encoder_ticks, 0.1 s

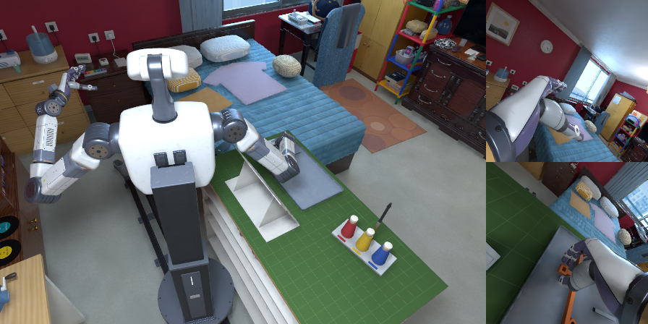R joints -9 42 9 72 73 -47 -51, 430 -521 24, 0 0 -100, 96 29 0, 27, tips 15 25 125, 24 67 126, 6 67 126, -10 41 66, -21 39 60. L joints -1 49 24 120 92 -33 37, 523 319 557, 47 -87 -16, -83 -37 -42, 96, tips 15 12 123, 21 -106 124, 4 -106 125, -13 -107 122, -28 -104 102. Torso joints 930. Base. Camera -793 -51 1276, 68 -17 -71, -22 -98 3
1949,2523,2150,2871,2884,1513,1471,27,15,25,125,24,67,126,6,67,126,-10,41,66,-21,39,60,2037,2607,2318,3418,3095,1678,2474,96,15,12,123,21,-106,124,4,-106,125,-13,-107,122,-28,-104,102,930,0,0,2048

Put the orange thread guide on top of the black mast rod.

1954,2518,2147,2859,2886,1517,1461,18,15,30,125,24,61,126,6,61,126,-10,41,66,-21,39,59,2037,2607,2319,3418,3096,1678,2474,96,15,12,123,21,-106,124,4,-106,125,-13,-107,122,-28,-104,102,930,0,0,2048
